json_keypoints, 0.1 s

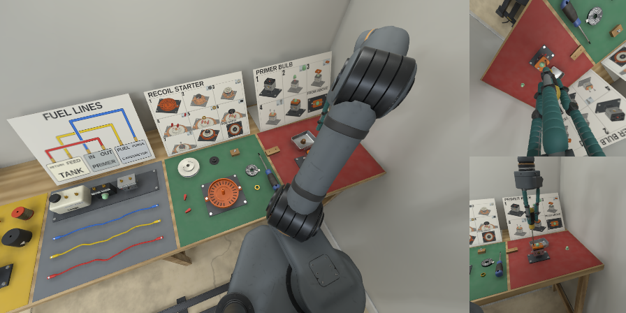R 543 31 235, 0 0 -100, -56 83 0, 31. Camera 5 192 772, 51 18 -84, 33 -94 0
{"arm": {"points": [543.9, 30.4, 354.6, 557.8, 9.6, 234.5, 529.0, 51.8, 234.7]}}

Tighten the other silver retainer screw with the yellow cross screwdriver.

{"arm": {"points": [544.2, 30.1, 352.6, 553.2, 15.7, 232.5, 533.7, 45.0, 232.7]}}
